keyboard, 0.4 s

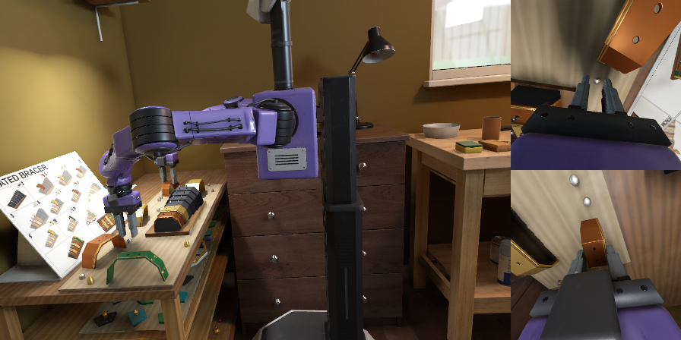R -411 380 1490, 0 100 0, -95 0 30, 40. L -418 402 984, 1 100 0, -100 1 5, 26. Base. Camera 444, -2 24 97, 100 8 0

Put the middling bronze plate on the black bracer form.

R> d1 r11 s2 x3
